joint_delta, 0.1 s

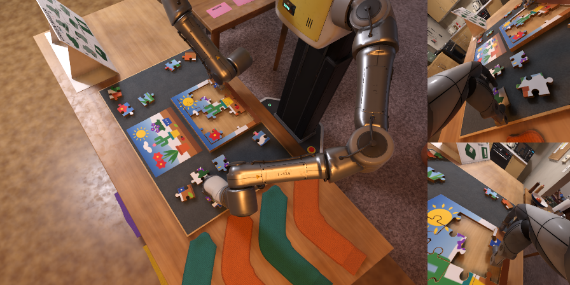R joints 85 24 -105 107 -97 97 14, 407 -102 888, 6 -2 -100, -3 -100 1, 26, tips 15 21 122, 17 78 124, 7 48 68, -11 46 61. L joints 55 59 -65 81 113 -54 -63, 662 301 871, 0 -1 -100, -17 99 -1, 30, tips 14 -19 122, 16 -82 123, 7 -47 80, -11 -44 71. Torso joints 787. Base. Camera 883 606 1896, -27 -41 -87, -83 56 0

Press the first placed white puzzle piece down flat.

R497497499498498499502485t501512497i502487496m500500500r500500500 L494494500495497504496501t500500500i500499500m500500500r500500500 B500500500
